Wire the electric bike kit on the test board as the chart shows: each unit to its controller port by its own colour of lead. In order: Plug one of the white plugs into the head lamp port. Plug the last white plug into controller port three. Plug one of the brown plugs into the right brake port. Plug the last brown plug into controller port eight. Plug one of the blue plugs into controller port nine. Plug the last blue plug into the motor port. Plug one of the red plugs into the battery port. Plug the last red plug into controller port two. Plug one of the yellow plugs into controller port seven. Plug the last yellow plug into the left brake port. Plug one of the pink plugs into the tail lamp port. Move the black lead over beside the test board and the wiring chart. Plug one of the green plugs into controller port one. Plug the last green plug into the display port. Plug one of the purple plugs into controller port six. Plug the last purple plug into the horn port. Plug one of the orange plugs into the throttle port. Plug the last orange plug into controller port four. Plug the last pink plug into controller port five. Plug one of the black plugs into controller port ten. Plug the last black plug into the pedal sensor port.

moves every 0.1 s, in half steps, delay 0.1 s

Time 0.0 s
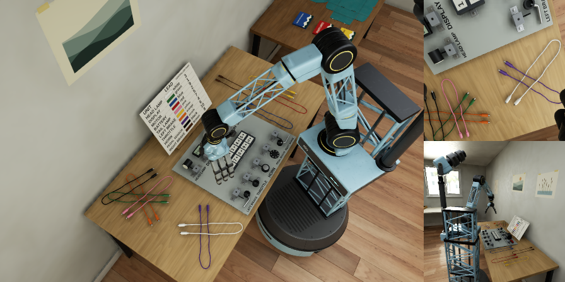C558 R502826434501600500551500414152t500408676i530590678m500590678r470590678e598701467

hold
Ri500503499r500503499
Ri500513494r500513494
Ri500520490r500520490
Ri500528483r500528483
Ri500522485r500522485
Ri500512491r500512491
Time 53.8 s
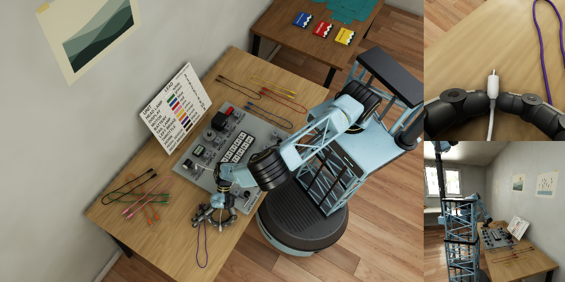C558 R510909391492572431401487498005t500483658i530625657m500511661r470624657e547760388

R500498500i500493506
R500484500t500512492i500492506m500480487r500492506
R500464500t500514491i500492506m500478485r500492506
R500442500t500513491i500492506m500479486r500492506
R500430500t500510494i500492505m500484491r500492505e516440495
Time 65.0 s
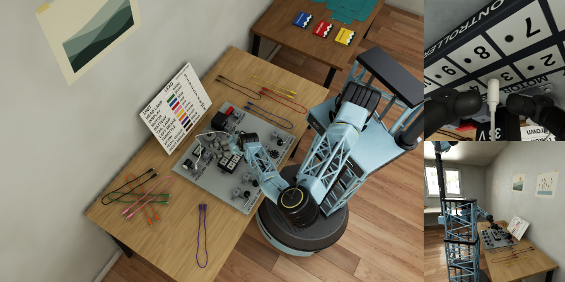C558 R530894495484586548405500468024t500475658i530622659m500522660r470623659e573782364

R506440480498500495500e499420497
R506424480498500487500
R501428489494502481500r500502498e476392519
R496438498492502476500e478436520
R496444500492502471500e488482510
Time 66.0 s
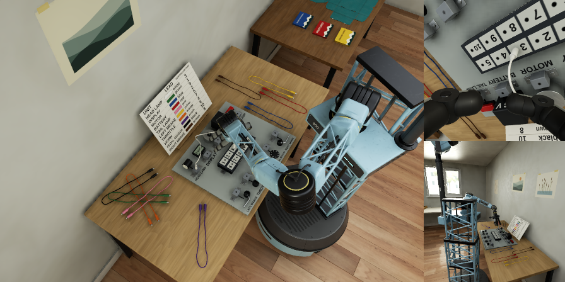C558 R531860491523590536411534470023t500476658i530625657m500522660r470623659e568759368

R495414504490514454500
R495434504493512465500
R495454504495508475500
R499478502498506486500
R499494502
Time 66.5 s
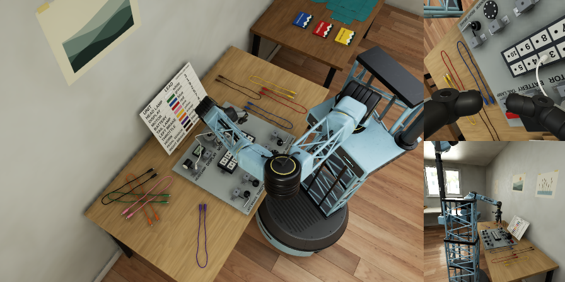C558 R531842491552581527423558474023t500476658i530625657m500522660r470623659e556754379

hold
hold
B500500499
B499500493
B496500483
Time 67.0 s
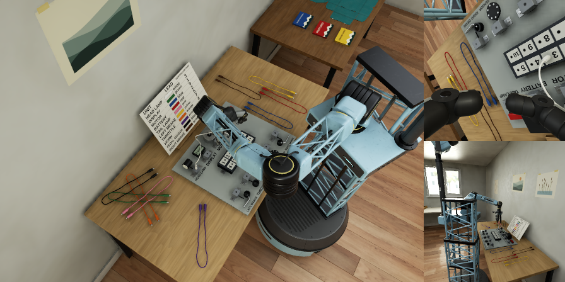C558 R531842492553581526423559475023t500476658i530625657m500522660r470623659e555754380

B494500473
B492500463
R501500503 B490500453
B488501445
B487501438
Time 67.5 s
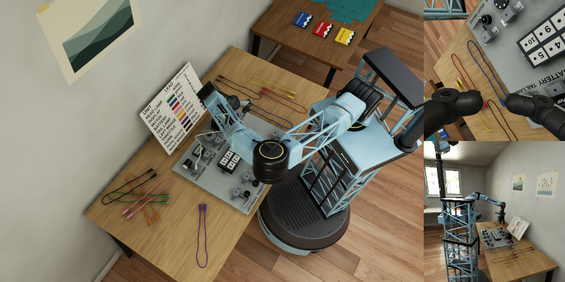C558 R538842510556580519421559485023t500476658i530625657m500522660r470623659e548755393

B485501433
R500500500 B484501429
B484501425
R501500503 B484501423
B484501424
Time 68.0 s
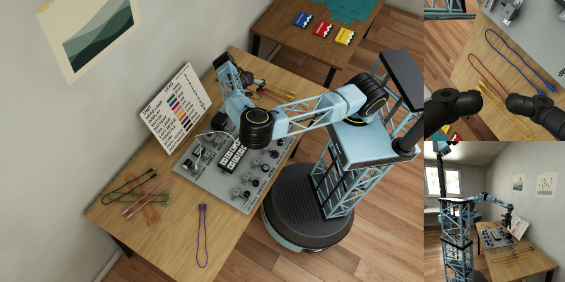C558 R561842546559580502420559509023t500476658i530625657m500522660r470623659e537755435

B484501426
B484501429
B485501434
B487501440
B489501447
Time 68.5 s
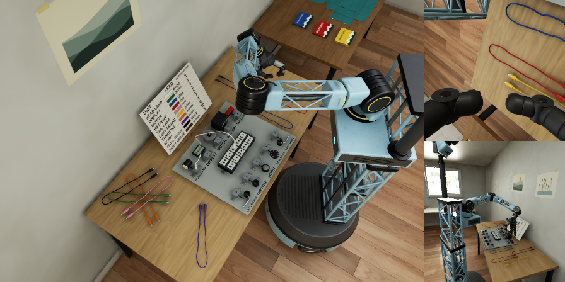C558 R587842569558581488424559527023t500476658i530625657m500522660r470623659e537755463

R499500497 B491501456
B492501466
B494500475
R498498499 B497500486
R496500498
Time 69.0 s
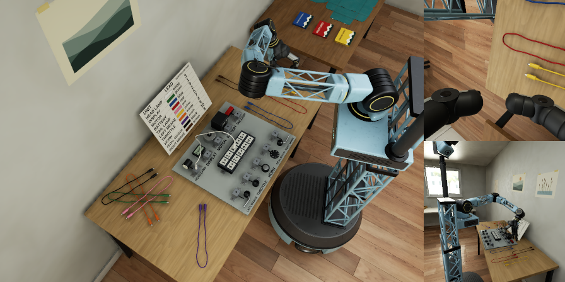C558 R604842580556581480428559537023t500476658i530625657m500522660r470623659e541754484

R496500498
hold
hold
hold
hold
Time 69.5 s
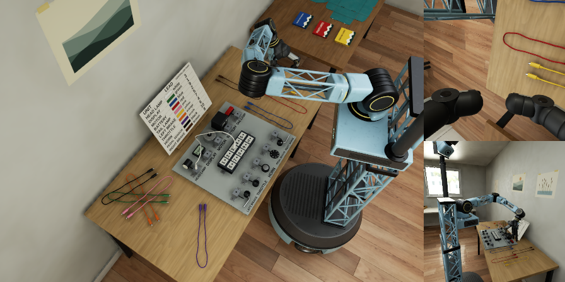C558 R604842580556581480428559537023t500476658i530625657m500522660r470623659e541754484

R488506505498508504500
R475516514498518508500
R458528525497530514500
R442536528496540521500
R427542536498548526500
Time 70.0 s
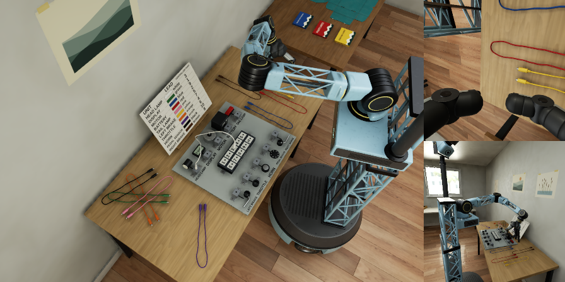C558 R597846583546584471431554548023t500476658i530625657m500522660r470623659e541754492

R415544541498554530500
R408544542500558534500
R407542544503560533500
R405538543507558535500
R401534543508558536500
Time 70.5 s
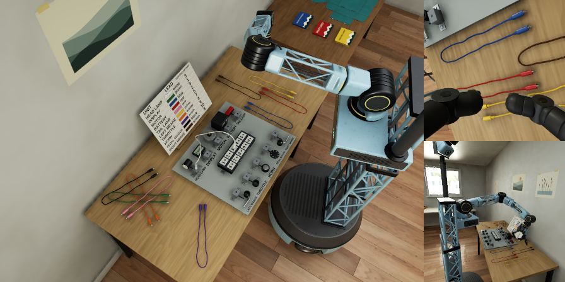C558 R573858594505591459452538579023t500476658i530625657m500522660r470623659e546752516

R398524544511558535500
R396514543515558532500
R395506542519556533500e500476487
R396508540522556532500e494486472
R405530534524556531500e489498460
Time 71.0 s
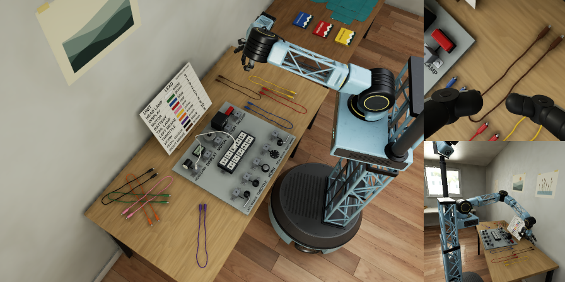C558 R544864606462590479489518598023t500476658i530625657m500522660r470623659e549746522

R420554528526554527500e485514456
R442574520528550524500e492504473
R457584514528546519500e501492498
R468586510526542516500e503498508
R470584505523538512500
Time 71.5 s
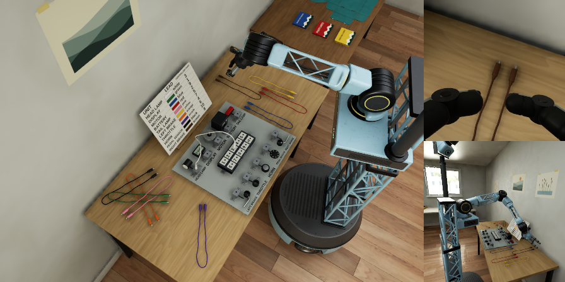C558 R526880614443580520531498595023t500476658i530625657m500522660r470623659e547747517

R474576502520534508500
R479562501518526505500
R488540501514518503500
R497520501
hold
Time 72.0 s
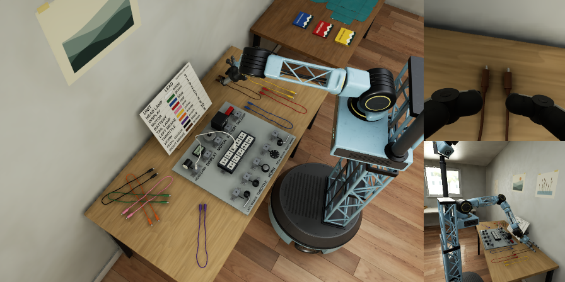C558 R521896616446572544552488584023t500476658i530625657m500522660r470623659e543759510

R501500498502500501500
hold
hold
R488512505e498516495
R477524510
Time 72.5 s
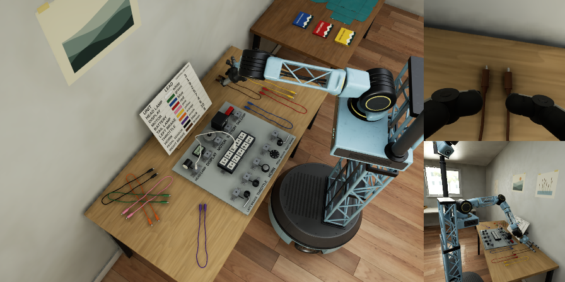C558 R521896616446571545552487584023t500476658i530625657m500522660r470623659e543761508

R468536510
R468540510
R478538507
R491530504e498530499
R497522501
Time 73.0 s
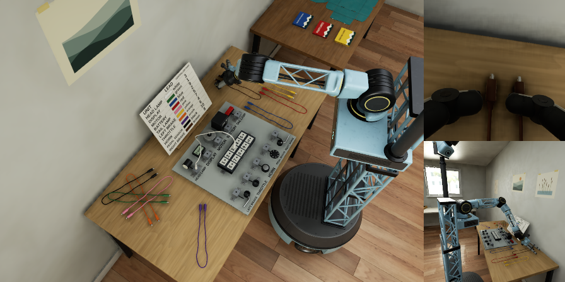C558 R514906619446572545552487584023t500476658i530625657m500522660r470623659e543769511

R501518498
R500508500
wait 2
Rt500501500m500499500r500502498
Rt500505500m500496500
hold
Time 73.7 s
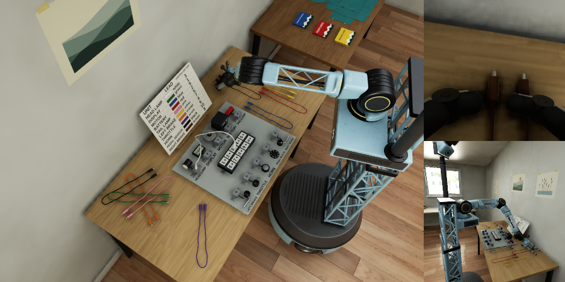C558 R514909618446571545552487584023t500476658i530625657m500522660r470623659e543773511

Rm500496500
Rt500503500m500496500
Rt500503500m500496500
Rt500503500m500496500
R500500500500502500500t500504500m500496500
